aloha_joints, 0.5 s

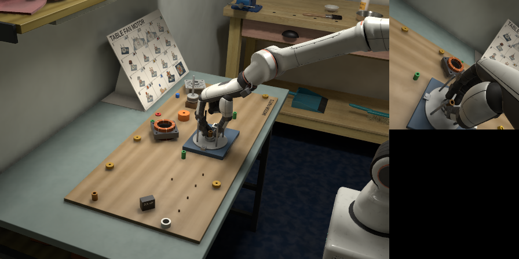R joints 8 -4 123 3 26 -16, 597 -41 66, 5 3 -100, 99 -9 5, 12, tips 21 51 177, 34 85 178, 8 83 177, -14 60 80, -31 59 73. Torso joints 335. Base. Camera 213 1103 766, 31 -81 -50, -92 -38 4
[0.147, -0.072, 2.140, 0.046, 0.446, -0.281, 0.09, 0.021, 0.051, 0.177, 0.034, 0.085, 0.178, 0.008, 0.083, 0.177, -0.014, 0.060, 0.080, -0.031, 0.059, 0.073, 0.335, 0.000, 0.000, 0.000]

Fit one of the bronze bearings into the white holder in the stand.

[0.149, -0.074, 2.116, 0.043, 0.488, -0.293, 0.00, 0.022, 0.057, 0.176, 0.034, 0.078, 0.178, 0.009, 0.079, 0.178, -0.014, 0.057, 0.094, -0.030, 0.055, 0.085, 0.335, 0.000, 0.000, 0.000]
